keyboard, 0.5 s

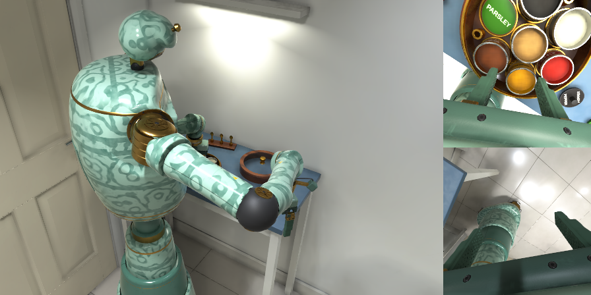R 199 828 855, 0 100 0, 28 0 -96, 110. L -90 975 1329, 1 100 1, 100 -1 -10, 59. Base. Camera 1051, 1 55 83, 100 -3 0

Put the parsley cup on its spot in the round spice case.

L> a43 r11 w106 e11
